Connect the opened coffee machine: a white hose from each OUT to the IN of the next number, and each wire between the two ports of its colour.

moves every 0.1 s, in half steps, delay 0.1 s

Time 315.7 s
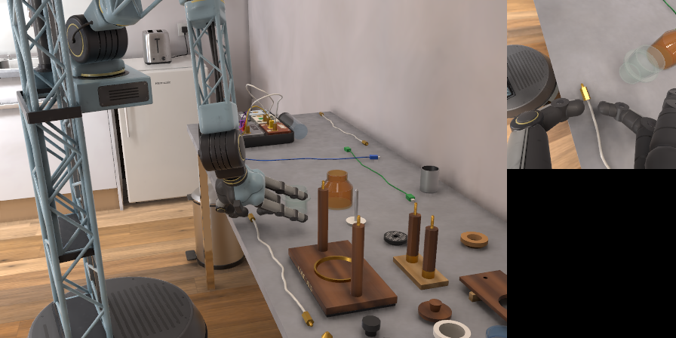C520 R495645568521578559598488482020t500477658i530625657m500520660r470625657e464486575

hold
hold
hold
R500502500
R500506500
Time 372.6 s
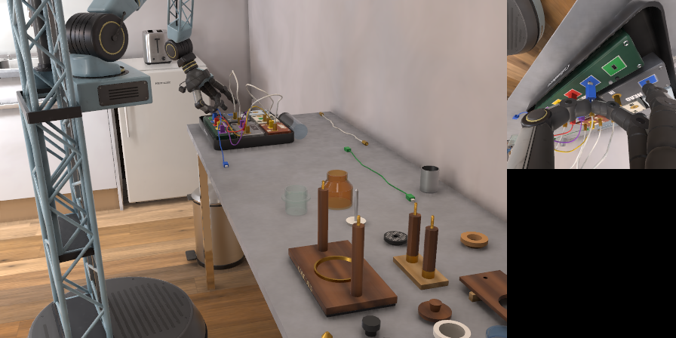C520 R459629781546587481552491585000t500488659i530596676m500507661r470596676e441468741

R495500502507500508500t500508495m500487492
R497502501m500486491
hold
hold
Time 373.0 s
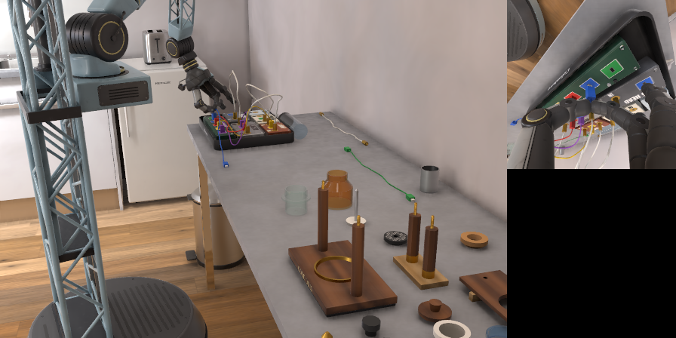C520 R458629782542589485552490585000t500488659i530595676m500507661r470595676e442466738

hold
hold
Rt500507496i500499500m500488493
R500504500t500506496m500490494r500499500
R501506498t500505497m500491495
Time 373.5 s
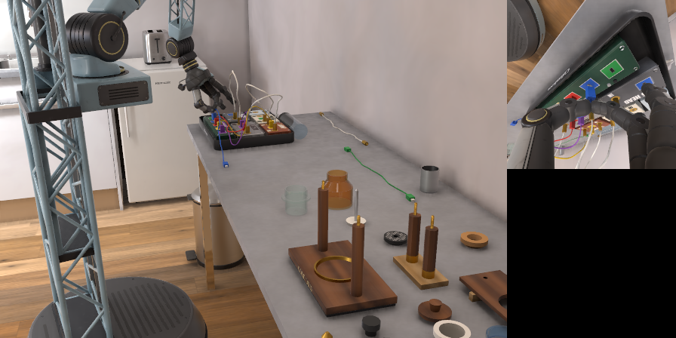C520 R458629782542589485552490585000t500488659i530595676m500507661r470595676e443466738

R501506498i500501500m500492495
R501506498500502500500t500504498i500503499m500493496r500502499
R500506500500510500500i500505498r500505498
R502506501500520500500i500506497r500507497
